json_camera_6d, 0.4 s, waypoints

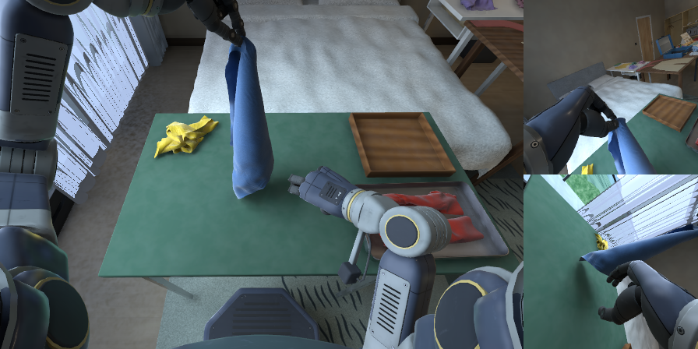R 108 49 534, 1 11 99, -84 -54 6, 50, tips 15 14 124, 23 79 125, 6 79 125, -10 40 66, -22 39 60. L -39 -229 380, 51 32 80, -36 92 -14, 0, tips 16 -39 125, 17 -52 126, 6 -45 62, -10 -43 56, -22 -42 51. Base. Head 0 57. Camera 1452, 0 -56 -83
{"right": {"position": [0.108, 0.049, 0.534], "rotation": [-0.548, 0.832, -0.086, -0.836, -0.545, 0.064], "gripper": 0.050, "thumb": [0.015, 0.014, 0.124], "index": [0.023, 0.079, 0.125], "middle": [0.006, 0.079, 0.125], "ring": [-0.010, 0.040, 0.066], "little": [-0.022, 0.039, 0.060]}, "left": {"position": [-0.039, -0.229, 0.380], "rotation": [0.782, 0.217, -0.584, -0.359, 0.923, -0.139], "gripper": 0.000, "thumb": [0.016, -0.039, 0.125], "index": [0.017, -0.052, 0.126], "middle": [0.006, -0.045, 0.062], "ring": [-0.010, -0.043, 0.056], "little": [-0.022, -0.042, 0.051]}, "base": [0.000, 0.000, 0.000], "head": [-0.001, 0.999]}

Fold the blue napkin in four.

{"right": {"position": [0.093, 0.045, 0.534], "rotation": [-0.380, 0.924, -0.028, -0.925, -0.381, -0.002], "gripper": 0.050, "thumb": [0.015, 0.014, 0.124], "index": [0.023, 0.079, 0.125], "middle": [0.006, 0.079, 0.125], "ring": [-0.011, 0.040, 0.066], "little": [-0.021, 0.039, 0.059]}, "left": {"position": [-0.029, -0.235, 0.381], "rotation": [0.816, 0.084, -0.572, -0.228, 0.956, -0.185], "gripper": 0.000, "thumb": [0.018, -0.064, 0.114], "index": [0.021, -0.027, 0.114], "middle": [0.006, -0.045, 0.063], "ring": [-0.010, -0.043, 0.056], "little": [-0.022, -0.042, 0.051]}, "base": [0.000, 0.000, 0.000], "head": [-0.001, 0.998]}
